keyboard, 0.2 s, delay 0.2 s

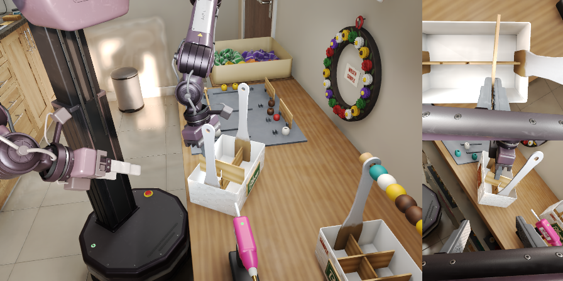R -209 417 491, 60 63 50, 80 -46 -39, 74. L -27 533 669, 20 97 -12, -51 0 -86, 3. Base. Camera 656, -3 57 82, 100 5 0

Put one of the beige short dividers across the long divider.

L> f11 s1 q1 x3
